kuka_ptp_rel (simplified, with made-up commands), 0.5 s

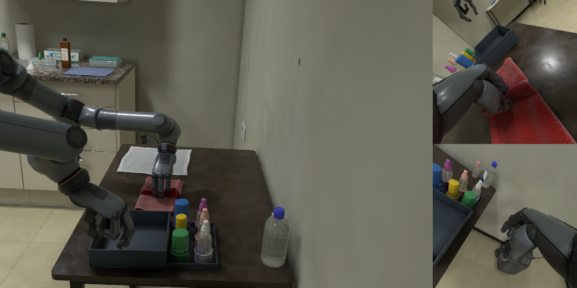R joints 93 92 -105 118 -118 47 -112, 520 -268 910, 0 0 -100, 99 -13 0, 40, tips 17 19 124, 26 75 125, 6 75 125, -13 40 67. L joints 33 38 -25 76 83 -84 -74, 581 217 771, 0 -1 -100, 6 100 -1, 11, tips 17 -30 124, 24 -57 125, 6 -58 125, -13 -40 67. Torso joints 621. Base. Camera 695 -1025 1420, 5 94 -35, 100 -3 6

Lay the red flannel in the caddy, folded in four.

R: PTP_REL {A1 0.04, A2 0.33, A3 -0.01, A4 0.33, A5 -0.12, A6 -0.01, A7 0.04}
R: GRIP(40.3)
L: PTP_REL {A1 -0.13, A2 1.42, A3 1.17, A4 3.52, A5 0.69, A6 -1.65, A7 2.60}
L: GRIP(0.0)
L: SET_thumb({thumb_x -0.3, thumb_y 3.7, thumb_z 0.4})
L: SET_index({index_x -0.4, index_y 5.5, index_z 0.0})
L: SET_middle({middle_x 0.0, middle_y 7.1, middle_z 0.1})
